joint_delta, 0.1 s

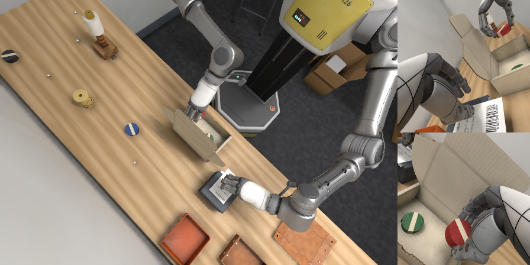R joints 65 45 -71 116 35 -78 78, 657 -70 146, 5 0 -100, 99 16 5, 49, tips 13 18 134, 25 82 136, 6 83 135, -11 77 132. L joints 50 42 -29 71 105 -63 -56, 763 200 128, 14 -40 -91, -29 86 -42, 22, tips 15 -32 134, 25 -70 136, 6 -70 136, -11 -70 131. Torso joints 694. Base. Camera 923 58 825, -29 -10 -95, -69 71 14

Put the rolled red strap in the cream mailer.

R482481487474473535484485t499517497i499489499m500493499r500501500 L500500500500500500500501t500501500i500500499m500500499r500500500 B500500500
